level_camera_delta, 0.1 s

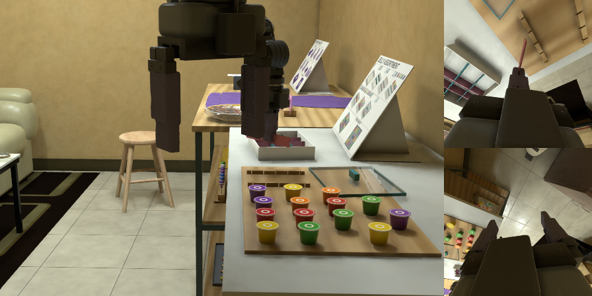R -9 111 520, 0 100 0, -80 0 -60, 94. L 125 298 1338, 0 100 0, -75 0 -67, 1. Base. Camera 389, 0 24 97, 100 -1 0

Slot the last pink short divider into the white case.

R500500500 L511500525500482500499 B500500500
